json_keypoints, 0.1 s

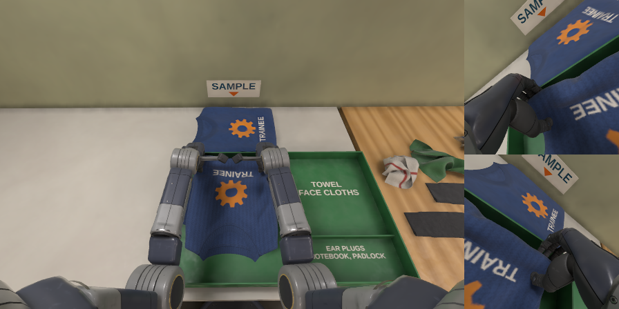R 604 -104 46, 9 0 -100, 100 -3 9, 38, tips 15 21 124, 21 73 125, 4 74 125, -12 74 121, -28 76 110. L 603 116 47, 9 -1 -100, -99 -5 -9, 38, tips 15 -21 124, 21 -73 125, 4 -74 125, -13 -74 122, -28 -76 109. Base. Head 0 52. Camera 109 0 739, 61 0 -79, 0 -100 0
{"right": {"points": [593.6, -104.2, 165.9, 575.4, -103.1, 43.8, 632.9, -105.0, 48.9], "thumb": [14.8, 20.8, 124.1], "index": [21.3, 73.4, 125.1], "middle": [4.0, 73.6, 124.9], "ring": [-12.5, 74.0, 121.4], "little": [-27.8, 76.1, 109.6]}, "left": {"points": [592.6, 116.8, 166.4, 574.8, 114.6, 44.3, 632.2, 117.6, 49.5], "thumb": [14.6, -20.8, 124.1], "index": [20.9, -73.5, 125.2], "middle": [3.8, -73.5, 125.1], "ring": [-12.6, -73.8, 121.5], "little": [-27.7, -75.9, 109.0]}, "base": [0.0, 0.0, 0.000], "head": [0.000, 0.908]}

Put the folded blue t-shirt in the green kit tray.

{"right": {"points": [595.4, -102.2, 185.1, 585.1, -101.2, 62.1, 641.8, -106.8, 70.8], "thumb": [14.9, 20.5, 124.1], "index": [21.2, 73.5, 125.0], "middle": [4.0, 73.6, 124.8], "ring": [-12.4, 73.4, 121.4], "little": [-27.8, 76.3, 109.6]}, "left": {"points": [593.4, 115.4, 185.2, 584.3, 112.4, 62.2, 640.7, 119.2, 71.3], "thumb": [14.6, -20.5, 124.1], "middle": [3.9, -73.6, 125.0], "ring": [-12.5, -74.2, 121.5], "little": [-27.7, -76.0, 109.0]}, "head": [0.000, 0.909]}
